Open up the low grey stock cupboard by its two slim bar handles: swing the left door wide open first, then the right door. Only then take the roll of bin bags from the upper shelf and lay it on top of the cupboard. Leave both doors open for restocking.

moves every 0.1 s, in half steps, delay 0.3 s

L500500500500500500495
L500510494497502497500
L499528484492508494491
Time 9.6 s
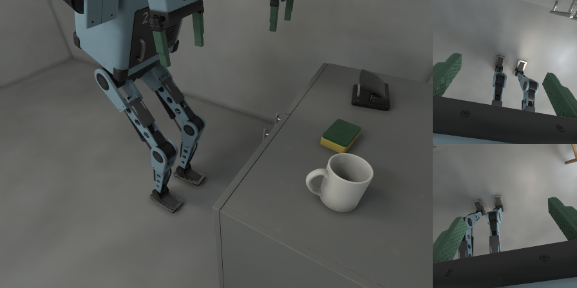C542 R481561394500600500446500416110e408486379 L552575480500600500446500416110e561532555

L496550471486512491500
L496570460479516486492
L495580453475520485500
L494584452474520483491
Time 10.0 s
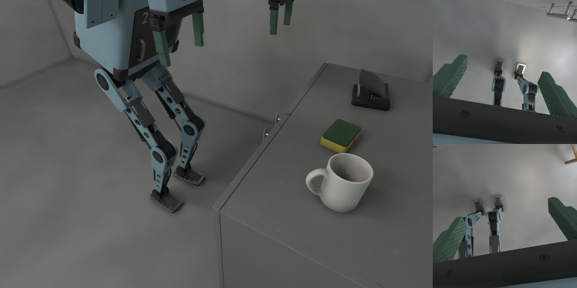C542 R481561394500600500446500416110e408486379 L552581476504600495442498418096e561535555

L491584449474518480500e496546496
L487584447474516480492
L486584446473514479500
L484586444474514478491
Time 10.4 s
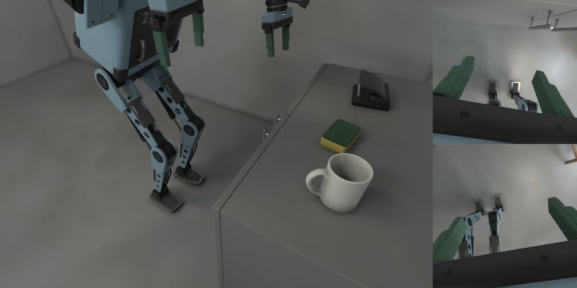C542 R481561394500600500446500416110e408486379 L551599466515596476430493428079e561546554

L481584444476512476500
L479582444476508476492e477568469
L477580442476506473500e471570465
L476580444477506472491e465574461
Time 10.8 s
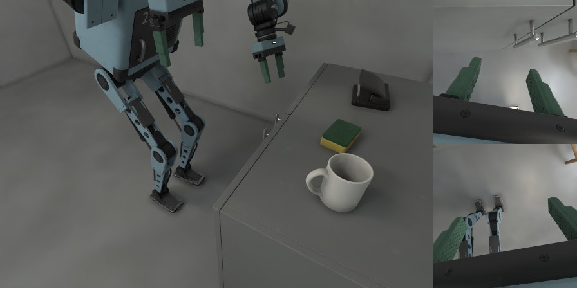C542 R481561394500600500446500416110e408486379 L548617454527586457422493437062e558559549

L477566454483504478500
L485544468488502484500
L492522483492502491500
hold
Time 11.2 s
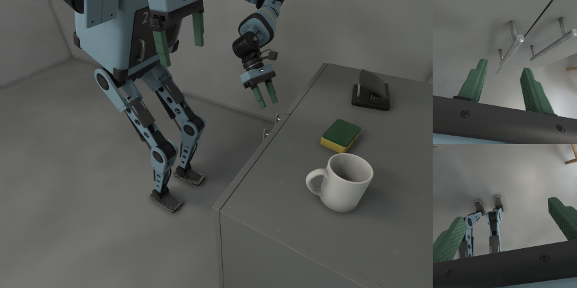C542 R481562394500600500446500416110e408486379 L543634442539573444419498442045e551574541

hold
hold
L507508493
L514522482500500500495
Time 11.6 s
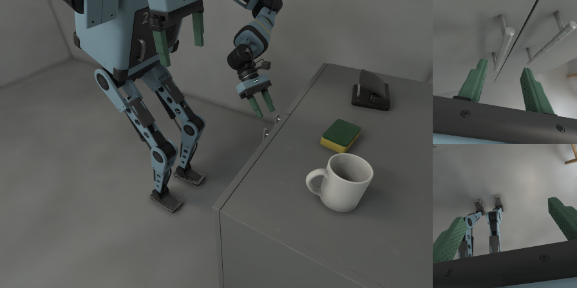C542 R481561394500600500446500416110e408486379 L542637440541569441418500443045e549577540

L521534473
L526540469500500500495
L526540469
L521536473500498500495
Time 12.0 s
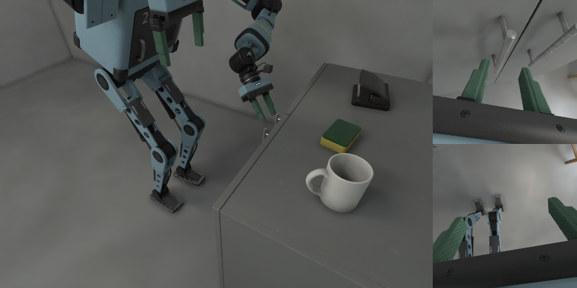C542 R481561394500600500446500416110e408486379 L544641437541569441418500443040e547579538

L517526480
L511518485500500500470
L506510492
hold
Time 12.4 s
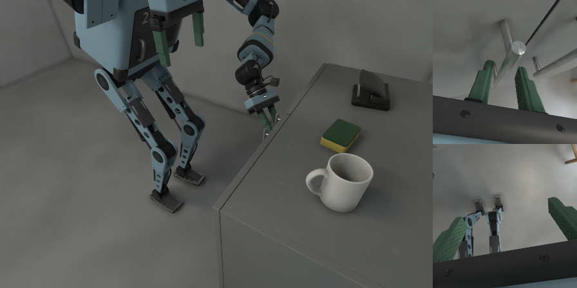C542 R481561394500600500446500416110e408486379 L549648431542570442419500442030e544582532

hold
hold
L494502503499502501500
L484502509499506501500
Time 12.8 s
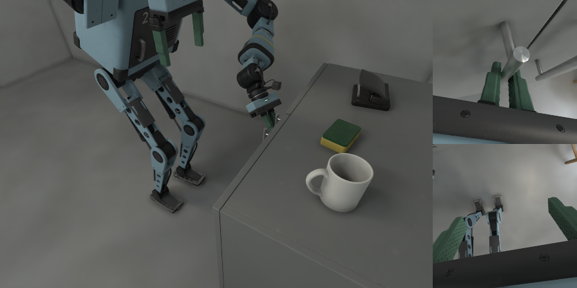C542 R481561394500600500446500416110e408486379 L550649430542570442419501442012e543582531

L468502524499512501500
R500500500500500500495 L448502544499518501500
R499506499500500494500 L432502565499522501500
R495516494499500487494 L424500580499526501500
R489530485500500479500 L428502587500528503500
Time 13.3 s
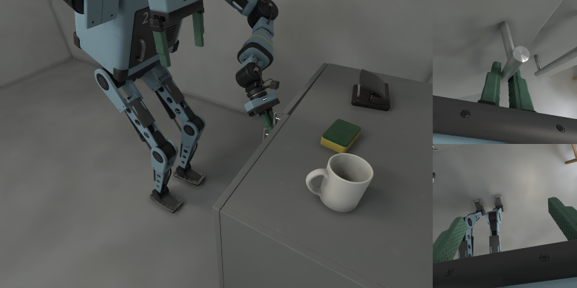C542 R481562394500600500446500416110e408486379 L546650433539569440415501447012e545583537

R488544478500498470495 L435502589500528503500
R488552475500498465500 L442502591500526503500
R488554475499500463495 L447502597503526503500
R490552477499500463500 L453500600503528503500
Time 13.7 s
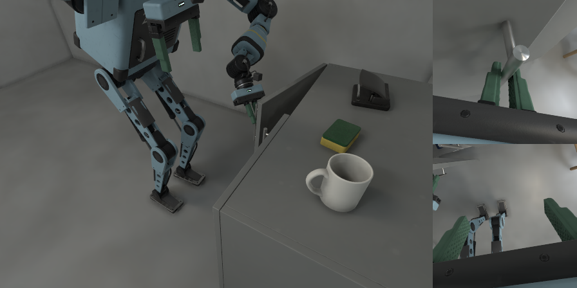C542 R480566391512599500446507416095e398494375 L531650450526569432406501465012e546583555

R492554480499500463495 L460500601501528501500
R495556483496502463500 L468500605501526501500
R498558483495502464495 L474500608501526501500
R505564487493500463500 L482500608501528501500
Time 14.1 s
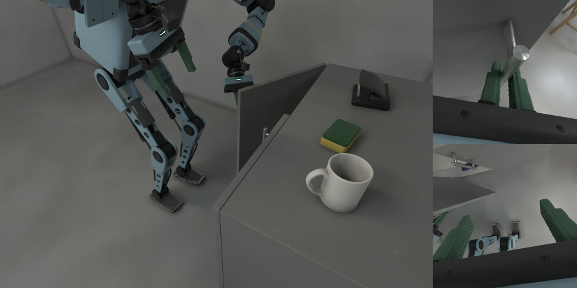C542 R478578386539592500451521415085e380516371 L520650471511569428401501485012e545578575

R513570494492500464495 L488500608501528501500
R523576501489502467500 L496502609501526501500
R535578509484500471495 L503502608501526501500
R547578522483498475500 L510502610501526501500
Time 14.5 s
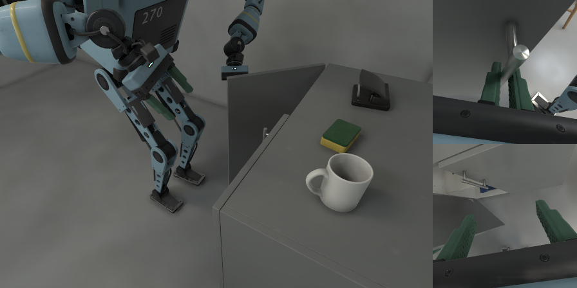C542 R478592384562578497458531415075e367549376 L515650494496569427400501507012e542567595

R556576532483496481495 L519502607503526500500
R563570540482496489500 L525502605503526500500
R567564544482494495495 L533502602500526500500
R568560549482492498500 L540502601500526500500
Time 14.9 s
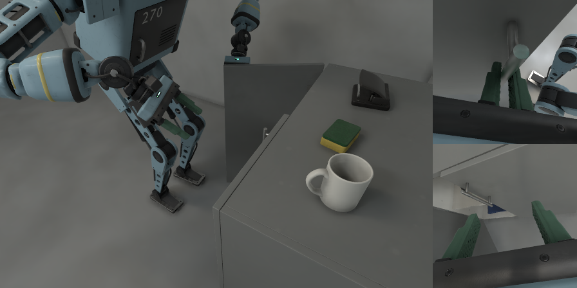C542 R487609387577563491465529411065e369573384 L516649517480568430404501528012e537554608

R570558550483492499495 L548502597501526499500
R571556552484492503500 L554504592501524499500
R572552553486492505495 L559504589501524499500
R571550554486492505500 L567504585501526499500
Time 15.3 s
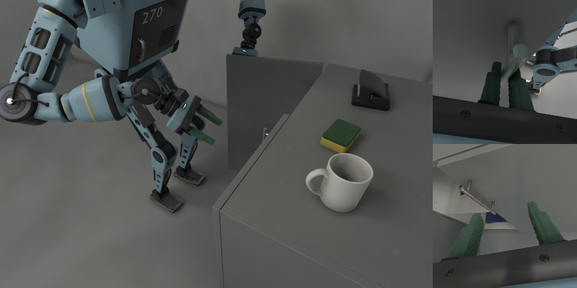C542 R501623398580558487471518406055e383596396 L524649540465568435412501548012e533546614

R572550556484490506495 L572504583501526499500
R559542547487490506500 L562504562501520499500
R540526532493494504500 L543504539501512499518
R519514515496498501500 L523504520501506499500
